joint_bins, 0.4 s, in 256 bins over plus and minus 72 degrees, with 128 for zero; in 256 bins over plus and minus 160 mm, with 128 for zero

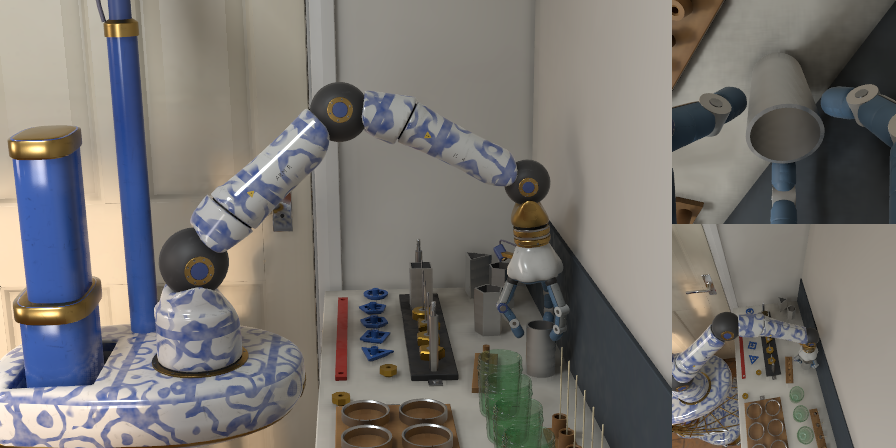R joints -18 42 -21 79 15 56 -6, 630 43 82, 11 -1 -99, 99 1 10, 55, tips 0 -35 147, 30 18 147, -31 18 146. Torso joints 463. Base. Camera 326 -1632 720, -2 97 -26, 100 1 -3

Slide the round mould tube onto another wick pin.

128 128 128 128 128 128 128 56 128 132 128 124 126 128 130 127 128 128 128 128 128
